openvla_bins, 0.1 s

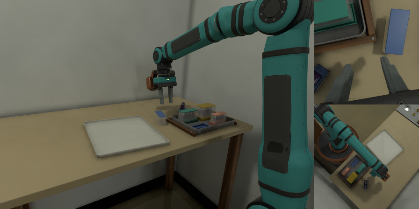R 46 -17 1016, 7 99 12, -82 13 -56, 45. Camera 367, 6 -95 -29

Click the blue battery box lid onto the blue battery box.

125 132 120 135 140 134 105
